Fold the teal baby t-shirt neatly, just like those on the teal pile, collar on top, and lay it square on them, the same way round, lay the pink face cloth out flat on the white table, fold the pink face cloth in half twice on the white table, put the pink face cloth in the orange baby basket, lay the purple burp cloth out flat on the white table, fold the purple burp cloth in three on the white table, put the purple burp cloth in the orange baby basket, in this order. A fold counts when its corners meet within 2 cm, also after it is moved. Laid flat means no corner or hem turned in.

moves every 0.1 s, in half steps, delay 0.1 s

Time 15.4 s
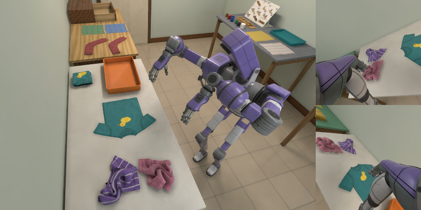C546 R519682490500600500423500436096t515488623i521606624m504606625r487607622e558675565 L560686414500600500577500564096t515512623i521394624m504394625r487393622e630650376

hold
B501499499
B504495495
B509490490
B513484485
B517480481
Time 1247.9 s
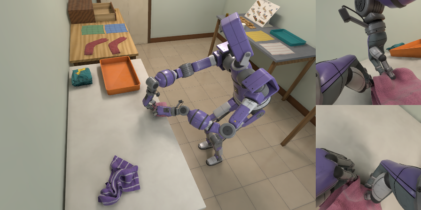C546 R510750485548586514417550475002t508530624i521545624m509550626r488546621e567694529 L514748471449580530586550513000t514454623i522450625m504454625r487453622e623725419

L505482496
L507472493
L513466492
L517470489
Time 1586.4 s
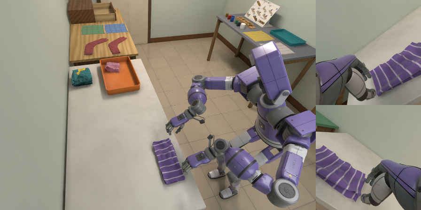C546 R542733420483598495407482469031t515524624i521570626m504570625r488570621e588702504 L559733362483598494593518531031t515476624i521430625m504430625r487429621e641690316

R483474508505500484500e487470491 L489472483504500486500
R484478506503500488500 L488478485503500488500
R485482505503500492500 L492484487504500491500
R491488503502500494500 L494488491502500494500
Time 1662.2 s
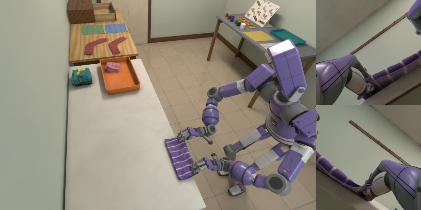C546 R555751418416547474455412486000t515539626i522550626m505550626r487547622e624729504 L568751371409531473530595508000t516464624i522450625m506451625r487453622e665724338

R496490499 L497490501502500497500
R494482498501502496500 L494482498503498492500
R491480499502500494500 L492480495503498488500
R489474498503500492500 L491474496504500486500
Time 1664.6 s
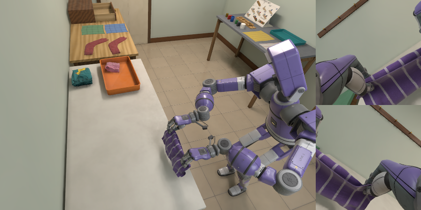C546 R536723414441579483424439478000t515539626i522551626m505550626r487547622e607706499 L550723365441579482575562523000t516464624i522450625m506451625r487453622e655696329

R489470498503500492500 L489468495504500491500
R489470498503500492500 L491470496503500492500
R491470496503500492500 L492470497503500492500
R494472498503500492500 L494472498502500494500e496474499
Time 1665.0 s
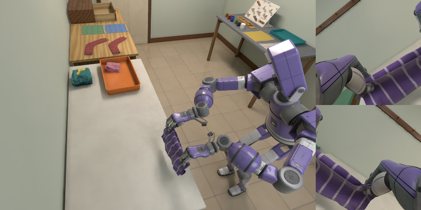C546 R534716413446583484421444477000t515539626i522551626m505550626r487547622e605701498 L548716364446583484579556524000t516464624i522450625m506451625r487453622e653691330

R496474499 L496476499501500496500e494476501
R496480499501500496500 L496480499
R498488499 L497488498501500498500
R498494499 L498492499501500498500
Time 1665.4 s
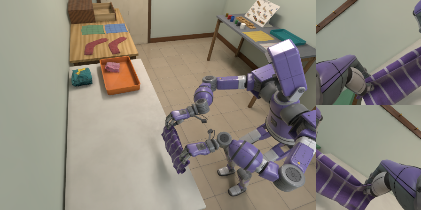C546 R533712413449585485419447476000t515540626i522551626m505550626r487547622e604697496 L547712364448584485581554524000t516464624i522450625m506451625r487453622e652686330

R500498500
hold
hold
hold
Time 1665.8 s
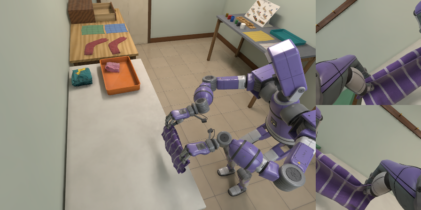C546 R533711413449585485419447476000t515540626i522551626m505550626r487547622e603697496 L547711364449585485581553524000t516464624i522450625m506451625r487453622e651686330

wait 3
B501498500
B501496500
B502495500
B502493500
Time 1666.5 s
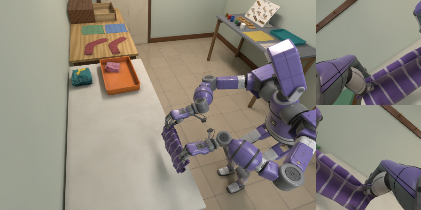C546 R532711413449585485419447476000t515540626i522551626m505550626r487547622e603697497 L547711365449585485581553524000t516464624i522450625m506451625r487453622e651686331

B503491500
B503489501
B504487501
B505485500
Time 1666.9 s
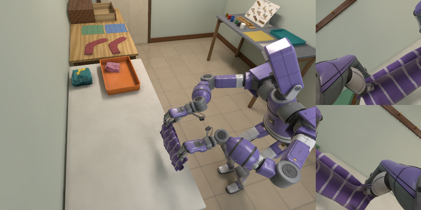C546 R530711417449585485419447476000t515540626i522551626m505550626r487547622e601697500 L544711368449585485581553525000t516464624i522450625m506451625r487453622e649686334

B505483500
B506481500
L500500500 B506480501
B507479501
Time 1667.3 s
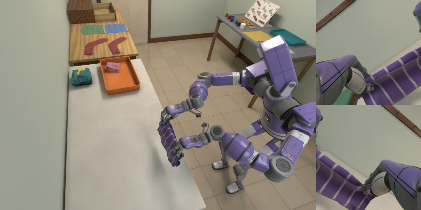C546 R526711423449585485419447476000t515540626i522551626m505550626r487547622e597697506 L540711375449585485581553525000t516464624i522450625m506451625r487453622e645686340

B507477501
B507475500
B508473500
B509472500
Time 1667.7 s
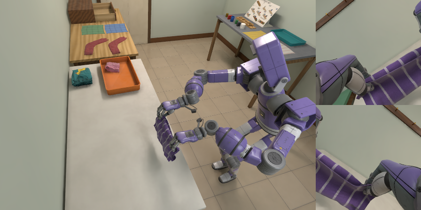C546 R520711431449585485419447476000t515540626i522551626m505550626r487547622e591697514 L535711383449585485581553525000t516464624i522450625m506451625r487453622e640686348

B509471501
B509470501
B509468501
B510467501
